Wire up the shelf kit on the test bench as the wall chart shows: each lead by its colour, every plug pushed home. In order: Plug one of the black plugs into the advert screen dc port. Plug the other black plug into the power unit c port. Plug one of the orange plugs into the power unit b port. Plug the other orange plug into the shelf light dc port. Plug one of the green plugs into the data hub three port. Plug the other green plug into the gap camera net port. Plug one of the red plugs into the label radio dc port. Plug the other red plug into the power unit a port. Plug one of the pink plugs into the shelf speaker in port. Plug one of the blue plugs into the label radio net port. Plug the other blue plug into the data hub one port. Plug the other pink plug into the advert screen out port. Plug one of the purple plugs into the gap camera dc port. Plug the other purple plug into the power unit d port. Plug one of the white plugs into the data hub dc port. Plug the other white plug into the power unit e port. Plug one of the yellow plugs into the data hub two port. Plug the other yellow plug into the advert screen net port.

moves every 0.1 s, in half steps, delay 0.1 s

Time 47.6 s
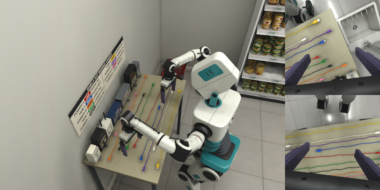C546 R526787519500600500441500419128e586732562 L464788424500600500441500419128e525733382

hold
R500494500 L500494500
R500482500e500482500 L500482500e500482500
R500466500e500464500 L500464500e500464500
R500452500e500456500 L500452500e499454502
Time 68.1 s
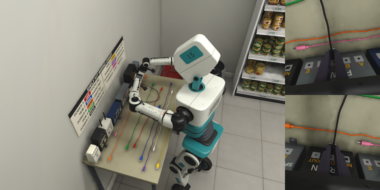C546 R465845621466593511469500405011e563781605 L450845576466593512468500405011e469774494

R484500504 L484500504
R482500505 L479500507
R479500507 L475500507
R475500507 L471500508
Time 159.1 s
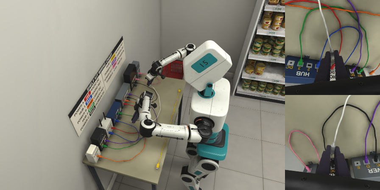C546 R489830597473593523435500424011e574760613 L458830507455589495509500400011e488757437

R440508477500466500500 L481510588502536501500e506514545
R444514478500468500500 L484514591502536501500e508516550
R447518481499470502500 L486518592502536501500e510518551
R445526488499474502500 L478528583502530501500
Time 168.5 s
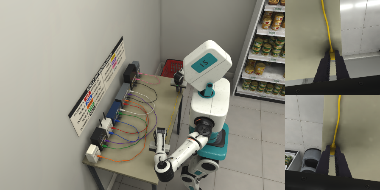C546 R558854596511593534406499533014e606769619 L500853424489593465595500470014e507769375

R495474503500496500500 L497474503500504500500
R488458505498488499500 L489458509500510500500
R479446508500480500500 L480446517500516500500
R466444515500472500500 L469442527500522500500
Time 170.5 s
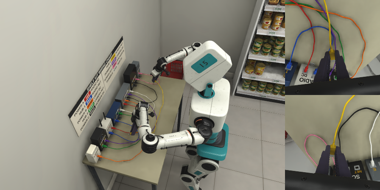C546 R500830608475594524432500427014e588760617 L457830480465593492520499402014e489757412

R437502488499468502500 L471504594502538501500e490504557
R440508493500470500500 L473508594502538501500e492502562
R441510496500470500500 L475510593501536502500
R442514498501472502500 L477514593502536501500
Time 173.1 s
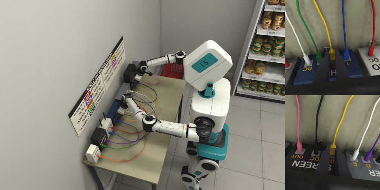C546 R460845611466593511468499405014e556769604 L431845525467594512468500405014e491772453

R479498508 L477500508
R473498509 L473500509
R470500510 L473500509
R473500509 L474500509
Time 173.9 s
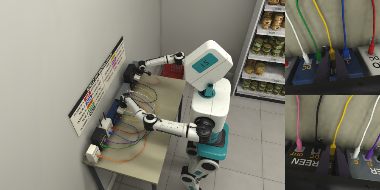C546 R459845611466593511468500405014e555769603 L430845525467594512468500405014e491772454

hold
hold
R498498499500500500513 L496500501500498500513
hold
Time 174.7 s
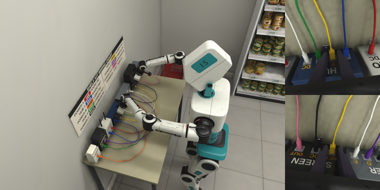C546 R458845611465593511468499405027e556769603 L430845525466593512468500405027e491772453

R514472496 L513462491501500502500
R524448488501500504500 L523440478503500505500
R535434481504500509540e553462532 L532426461504500509540
R546432471504500514540 L540430441504500516540
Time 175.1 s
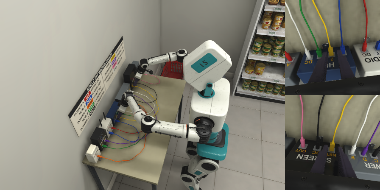C546 R463835609462592512468500405027e563764608 L434833521462591513468501405027e488764442

R556440464506500516540 L545444423505500518540e493454388
R562450458505500518540 L547456416506500516540e502462384
R568456453507500519540 L550460412506500516540e511470391
R570458451507500519523 L551464411506500516533e518480393
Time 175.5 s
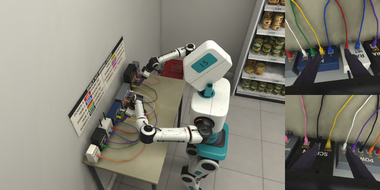C546 R477823600450585517468500405098e581760615 L445822503449584518468501405075e488756417

R570460453505500518500 L551464411505500518500e525484399
R565462454506500516500 L548464414503500518500e530488403
R560466459506500514500 L544466421504498516500e533494414
R544474469503500511500 L533476443503498511500e526498437
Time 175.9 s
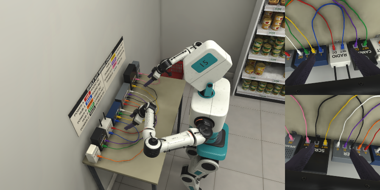C546 R491814590439576521468500405100e595760618 L455814485438576521468500405100e495753396

R526484482502500507500 L519486464
R510494493 L506496485499500502500
L501500496
hold
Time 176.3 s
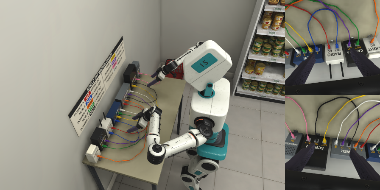C546 R495812588436574522468500405100e598760619 L458812480436574522468500405100e497754391

hold
hold
hold
hold
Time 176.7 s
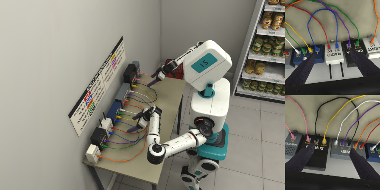C546 R495812588436574522468500405100e597760619 L458812480436574522468500405100e497753391

hold
hold
hold
hold
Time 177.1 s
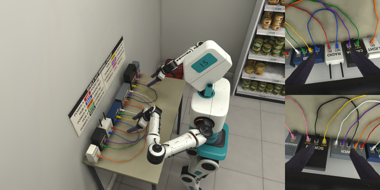C546 R495812588436574522468500405100e597760619 L458812480436574522468500405100e497753391

done
